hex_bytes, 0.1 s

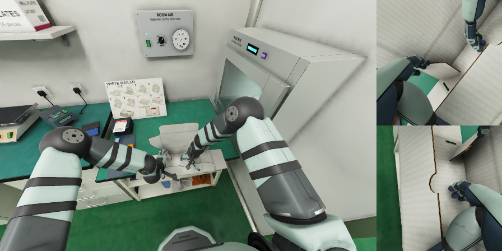R 12 675 343, 26 94 -23, -69 34 64, 81, tips 14 -31 88, 18 110 89, 3 108 93, -11 111 87. L -129 650 332, 1 99 14, 1 14 -99, 81, tips 13 31 89, 18 -110 90, 7 -112 90, -10 -111 88. Base. Camera 1492, 0 71 70, 100 0 0

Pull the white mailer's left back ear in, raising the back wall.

7F47B77AA85A7EE7E70007F48067FC8008008008058107FC8008008008008088038047F6801000800800800800800800800800800800800800800800800
